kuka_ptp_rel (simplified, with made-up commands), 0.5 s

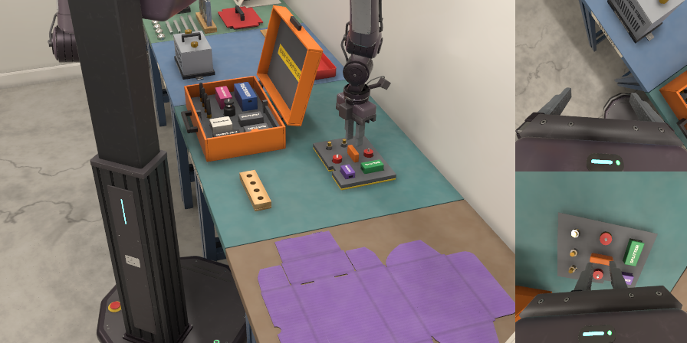R joints 47 86 -107 96 -30 -8 -51, 242 -488 881, 1 0 -100, -55 -84 0, 30. L joints -22 -9 38 118 -63 -69 26, 338 336 970, 34 0 -94, 0 -100 0, 110. Torso joints 943. Base. Camera -1229 -908 1817, 74 36 -57, 42 -91 -3

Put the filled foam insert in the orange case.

R: PTP_REL {A1 -1.49, A2 -0.22, A3 1.53, A4 -0.26, A5 -0.33, A6 -0.11, A7 20.53}
